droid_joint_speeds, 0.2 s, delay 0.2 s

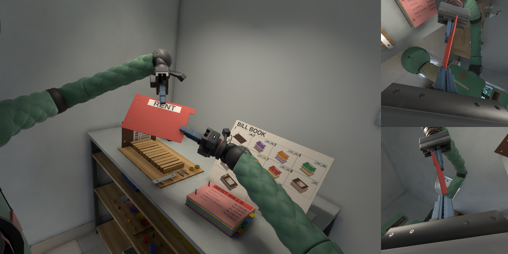R joints 70 34 -74 104 -2 51 -38, 661 107 299, -45 85 27, 41 47 -78, 2. L joints 76 55 -53 105 -42 95 24, 656 226 368, -42 -67 -62, -42 -47 78, 1. Torso joints 569. Base. Camera 139 -436 605, 67 65 -36, 72 -68 10

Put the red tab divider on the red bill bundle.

[0.00, 0.00, 0.00, 0.00, 0.00, 0.00, 0.00, 1.00, 0.00, 0.00, 0.00, -0.01, 0.00, 0.00, 0.00, 0.83, 0.000, 0.000, 0.000, 0.00]
